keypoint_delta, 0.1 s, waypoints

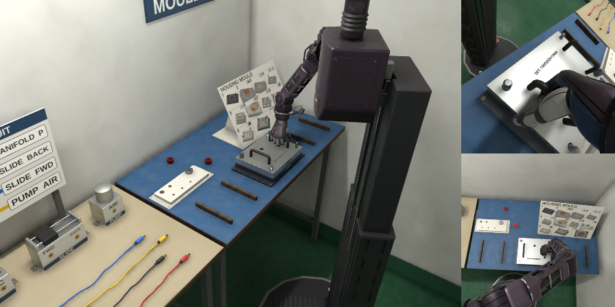R 233 1012 1538, 23 95 20, -46 28 -84, 17, tips 28 6 106, 18 32 66, 5 38 72, -8 31 73, -19 38 81. Base. Camera 1070, 0 57 82, 100 0 0

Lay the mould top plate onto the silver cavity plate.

R502500500501499505497502497t488493500i499496504m500495503r500498506l501501504 B500500500
